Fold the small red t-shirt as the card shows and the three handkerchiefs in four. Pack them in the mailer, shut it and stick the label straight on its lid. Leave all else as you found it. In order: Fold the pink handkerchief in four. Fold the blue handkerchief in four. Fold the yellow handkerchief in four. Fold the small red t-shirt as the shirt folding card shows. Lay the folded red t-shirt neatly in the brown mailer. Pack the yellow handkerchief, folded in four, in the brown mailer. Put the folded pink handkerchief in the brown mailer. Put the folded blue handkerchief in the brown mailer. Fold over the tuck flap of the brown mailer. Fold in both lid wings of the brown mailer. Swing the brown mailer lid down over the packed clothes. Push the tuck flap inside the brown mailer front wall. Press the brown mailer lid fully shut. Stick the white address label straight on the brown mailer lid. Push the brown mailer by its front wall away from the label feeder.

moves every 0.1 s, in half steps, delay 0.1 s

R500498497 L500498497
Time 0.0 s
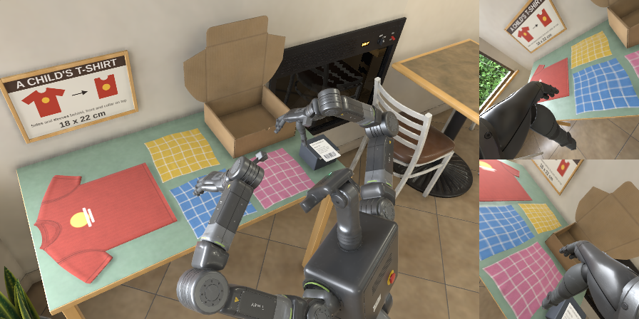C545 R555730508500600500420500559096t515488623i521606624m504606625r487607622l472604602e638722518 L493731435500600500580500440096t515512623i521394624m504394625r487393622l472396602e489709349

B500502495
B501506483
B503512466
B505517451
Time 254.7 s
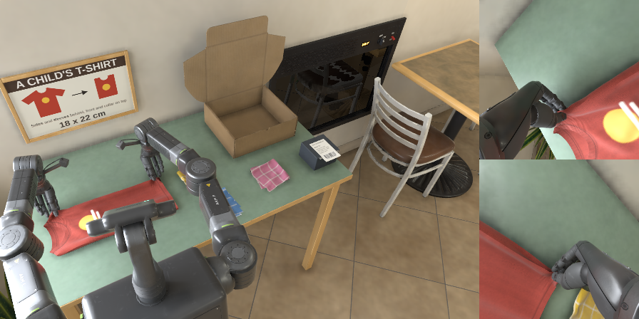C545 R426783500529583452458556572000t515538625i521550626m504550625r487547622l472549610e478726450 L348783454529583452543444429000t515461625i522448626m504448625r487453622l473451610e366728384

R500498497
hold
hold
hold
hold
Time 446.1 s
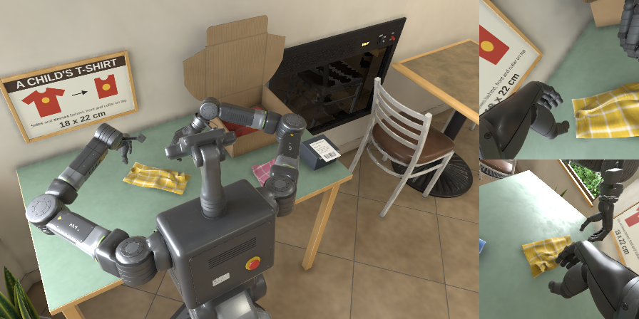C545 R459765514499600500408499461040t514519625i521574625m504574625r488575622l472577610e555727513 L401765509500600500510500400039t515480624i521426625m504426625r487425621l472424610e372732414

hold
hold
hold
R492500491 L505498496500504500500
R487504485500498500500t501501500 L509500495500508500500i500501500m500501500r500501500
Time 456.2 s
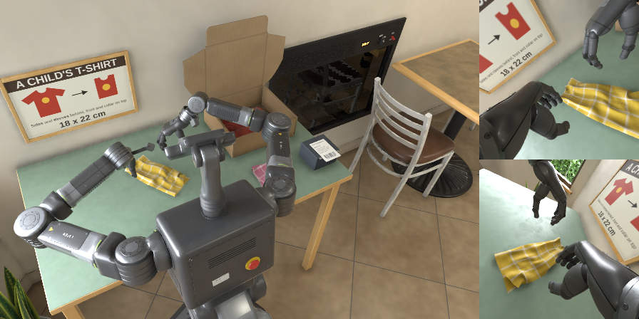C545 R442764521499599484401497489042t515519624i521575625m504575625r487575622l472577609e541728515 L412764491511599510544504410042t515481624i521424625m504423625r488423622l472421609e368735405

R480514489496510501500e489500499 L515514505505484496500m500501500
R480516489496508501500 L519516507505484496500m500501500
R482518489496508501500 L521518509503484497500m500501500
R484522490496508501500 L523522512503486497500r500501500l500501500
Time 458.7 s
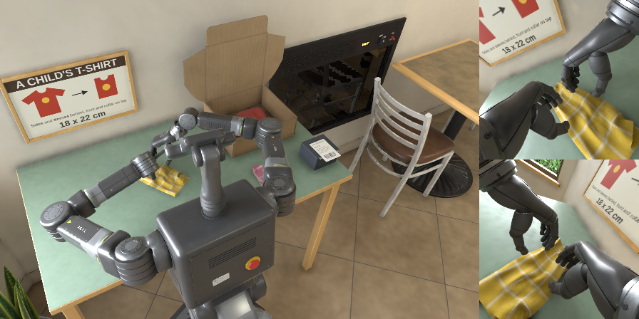C545 R432777516494597477400495505040t515519624i521574625m504574625r487575622l472577609e536734514 L423777499514597520569505428039t515480624i521426625m504426625r488425622l472423609e377745417

R502518496499500498500 L504518499
R503520497 L504522499e503506500
R503520497 L504522499
R503518497 L504518499
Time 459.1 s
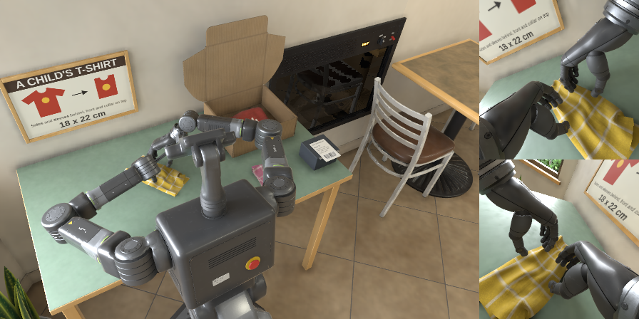C545 R432782516494597476400495505040t515519624i521574625m504574625r487575622l472577609e536736514 L424782499514597520569505428039t515480624i521426625m504426625r488425622l472423609e377747417

R502516496 L504516499
R500510497 L504512499
hold
hold
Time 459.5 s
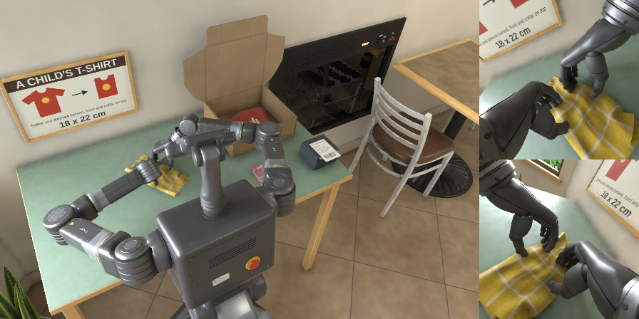C545 R432785516494597476400495505040t515519624i521574625m504574625r487575622l472577609e536738514 L425785499514597520569505428039t515480624i521426625m504426625r488425622l472423609e378749417

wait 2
R502498499 L499498498
R500502497 L499502498
R500504497 L502504499
R502504496 L502504499
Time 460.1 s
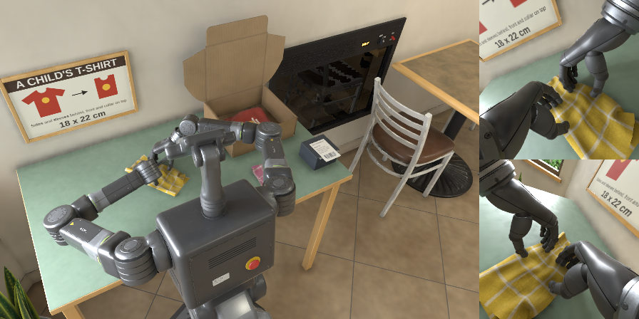C545 R432785515494597476400495505040t515519624i521574625m504574625r487575622l472577609e535738514 L425786499514597521569505428040t515480624i521426625m504426625r488425622l472423609e378749417

R502504496 L502504499
R500504497 L502506499
hold
R500504497 L502504499
Lt500501501
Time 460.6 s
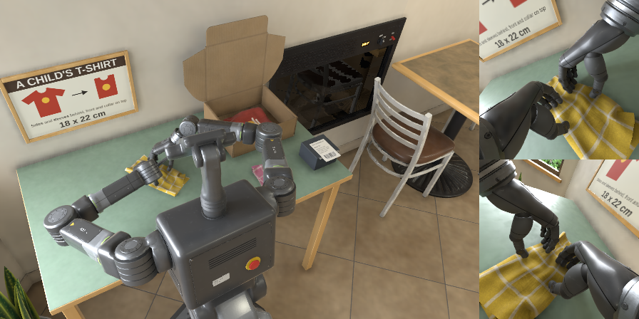C545 R432786515494597477400495505040t515519624i521574625m504574625r488574621l472577609e536738513 L425786499514597521569506428039t515480624i521426625m504426625r488425622l472423609e378749417

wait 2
Rm499501500
Ri500499500m499499500r500499500l500498500 Lt500499500i500501500m500501500r500501500l500502500
Rt500504500i500495500m500495500r500495500l500495500 Lt500495500i500505500m500505500r500505500l500506500
Rl500495500
R503506497t500504500i500495500m500495500l500495500 Lt500495500i500505500m500505500r500505500l500506500
Rt500504500i500495500m500495500r500496500l500495500 Lt500495500i500505500m500505500r500505500l500505500
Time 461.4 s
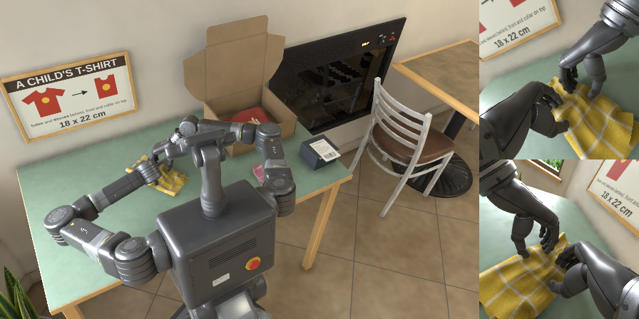C545 R432786515493597477400495505032t515522624i521570625m504569625r488570621l472572609e536738513 L425786499514597521569505427031t515476625i521430625m504430625r488429622l472428609e378749417

Ri500495500r500496500l500495500 Lt500495500i500505500m500505500r500505500l500505500
R502504499499500498500t500503500i500495500m500496500r500496501l500495500 Lt500495500i500505500m500505500r500505500l500505500
Rt500504500i500495500m500496500r500496501l500495500 Lt499495500i500505500m500505500r500505500l501505500
R503506497i500495500m500496500r500496500l500495500 Lt499495500i500505500m500505500r500504500l501505500
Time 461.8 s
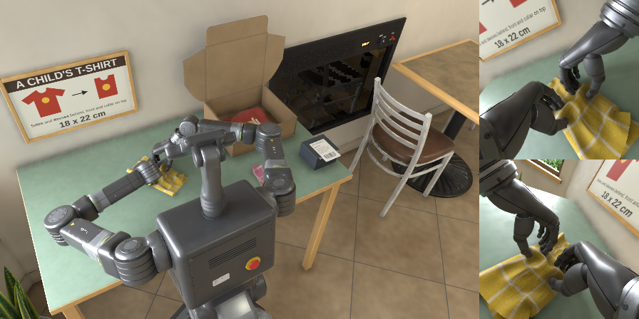C545 R432786515493597476400494505023t516526624i521563625m504564625r488566621l472566609e535738513 L425786500514597521569506428020t516471625i521436625m504436625r488435621l472435609e378749417

Rt499504500i500495500m500496500r500495500l500495500 Lt499494500i500505500m500505500r500504500l500505500
Rt499504500i500495500m500496500r500496500l500495500 Lt500494500i500506500m500504501r499504500l500505500
Rt500504500i500495500m500496500r499496501l500495500 Lt500494500i500506500m500504501r499504500l500505500
Rt500504500i500495500m500496500r499496500l501495500 L500506497t500494499i500506499m500505500r500504500l500505500
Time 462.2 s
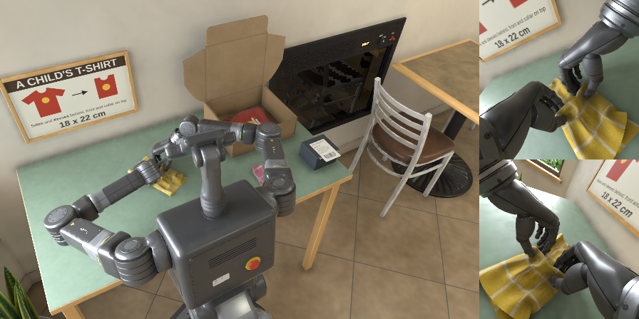C545 R432786515493597476400494505013t515531624i521557626m504559625r488561621l472560609e536738513 L425785500514597521569506428007t515465625i521443626m504442625r487440621l472441609e378749417

Rt500504500i500494500m500496500r500496500l501495500 Lt500494500i500506500m500505500r500504500l500505500
Rt500505500i500494499m500496500r500496500l500495500 Lt500494500i500505500m500501500r500505500l500505500
Rt500505500i500493499m500496501r500496501l500495500 Lt500493499i500507499m500499500r500504500l500505500
Rt500505500m500496501r500497501l500495500 Li500505499m500501500r500505500l500504500
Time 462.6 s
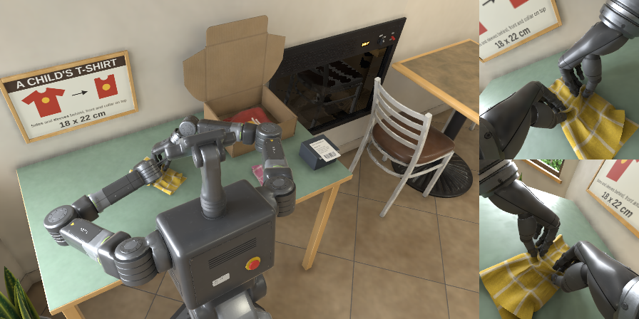C545 R432786515493597476400494505003t515535625i521552626m504554625r488556621l472553609e535738513 L425785500514597521569506427001t515462626i521447627m504445625r487445621l472448609e378749417

Rt500506500m500496501r500496500 Lt500488496i499508497m500503499r500507500
Rt500508500i500496499m500495500r500495500 Lt501482493i499512496m500505498
R504508502t500505498i500497499m500499499r500494500 L502506496t502478491i499513495m500506497
Rt500513495i499493497m500496498r500495500
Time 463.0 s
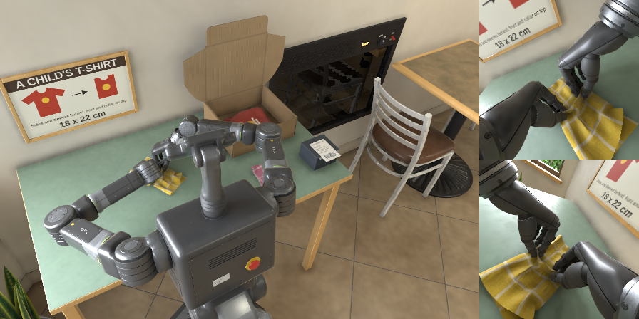C545 R432785515493597476400494505000t516536626i522551626m504551626r488551622l472549609e535738513 L425785500514597521569506427000t516462626i522448626m504445625r487452621l472451609e378749417

R506506500t501520493i498489496m500494498
Rt502524491i498489495m500493497
hold
Rm501494497 L502506496
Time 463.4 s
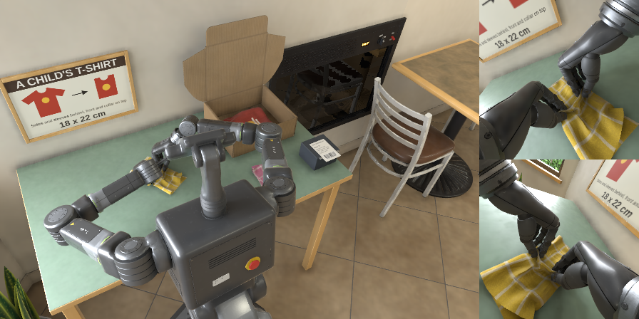C545 R432785515493597476400494505000t515536626i520550626m503550625r488547621l472549609e535738513 L425785500514597521569506427000t517461625i524448626m504445625r487453621l472451609e378749417

R503506500
Rt502523492
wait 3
R503496500 L502496496
R503486500 L502486496
